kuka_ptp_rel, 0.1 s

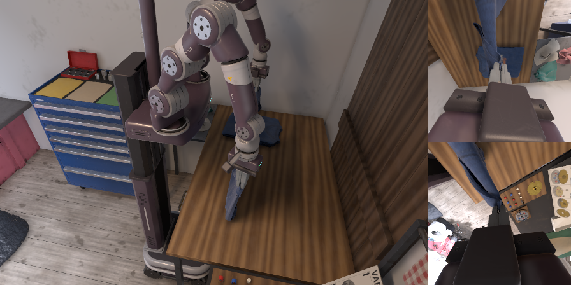R joints 27 24 6 128 0 22 -97, 335 -327 1212, 0 0 -100, 94 -34 0, 5. L joints 26 4 40 108 -1 28 -132, 333 323 1212, -1 0 -100, -96 29 1, 5. Torso joints 986. Base. Camera 337 -930 1865, -12 76 -64, 98 19 3

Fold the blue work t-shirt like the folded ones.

R: PTP_REL {A1 -1.23, A2 0.08, A3 -1.63, A4 -2.75, A5 -0.21, A6 4.12, A7 1.60}
R: GRIP(0.0)
L: PTP_REL {A1 -1.04, A2 0.94, A3 -2.15, A4 -2.50, A5 0.27, A6 3.63, A7 2.35}
L: GRIP(6.7)
